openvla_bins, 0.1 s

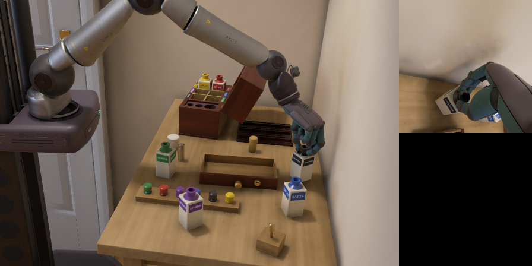R 279 39 1170, -3 89 45, 84 27 -47, 15, tips 15 31 124, 24 59 125, 7 62 125, -10 40 59, -21 40 54. Base. Camera 667, 3 -89 -45

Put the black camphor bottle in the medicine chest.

128 128 128 128 128 128 0 128 130 128 128 127 128 128 127 128 128 128 128 128 128 128 128 128 128
